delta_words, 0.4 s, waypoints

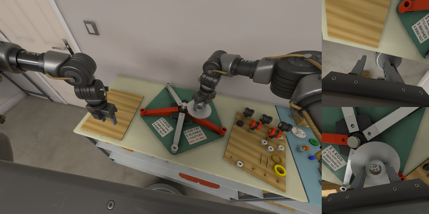R 224 567 443, 0 100 -1, 93 0 36, 53. L -250 516 319, -1 100 0, 96 1 -27, 51. Base. Head 9 52. Camera 718, 0 79 62, 100 0 0

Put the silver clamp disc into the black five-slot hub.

R left 72 down 4 away 55 ccw 7 close 12 L up 1 near 1 tipaway 0 B500500500
